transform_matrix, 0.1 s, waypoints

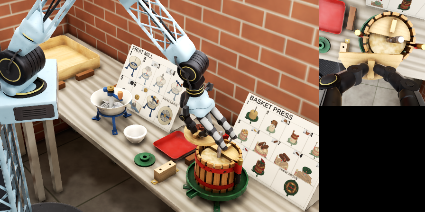R 659 -279 287, 13 11 -99, 64 -77 1, 7, tips 0 -18 175, 30 126 156, 0 13 177, -30 126 155. Base. Camera 278 -1556 1218, 16 83 -53, 98 -18 0
matrix: 0.754 0.643 0.134 0.659 0.635 -0.766 0.105 -0.279 0.170 0.006 -0.985 0.287; gripper: 0.007; thumb: 0.000 -0.018 0.175; index: 0.030 0.126 0.156; middle: 0.000 0.013 0.177; ring: -0.030 0.126 0.155
base: 0.000 0.000 0.000

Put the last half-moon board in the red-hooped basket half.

matrix: 0.829 0.538 0.153 0.697 0.533 -0.843 0.076 -0.296 0.170 0.018 -0.985 0.267; gripper: 0.000; thumb: 0.000 0.003 0.165; index: 0.030 0.127 0.155; middle: 0.000 -0.019 0.159; ring: -0.030 0.126 0.156
base: 0.000 0.000 0.001
